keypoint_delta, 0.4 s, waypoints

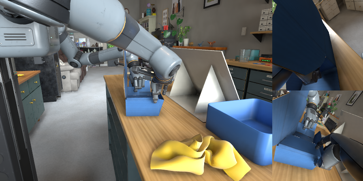R 73 215 651, -11 96 27, 22 -24 94, 10, tips 12 35 123, 27 82 125, 6 41 65, -17 99 121. L -2 253 865, 3 100 -7, -37 7 93, 0, tips 16 -37 107, 24 -50 109, 6 -45 63, -14 -43 56. Base. Camera 1096, 0 27 96, 100 1 0

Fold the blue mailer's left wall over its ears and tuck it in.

R511501528477499443482512463t498488500i500500500m500500500r500499500 L500502500497500504501500496t509477484i499521481m500500500r500500500 B500500500
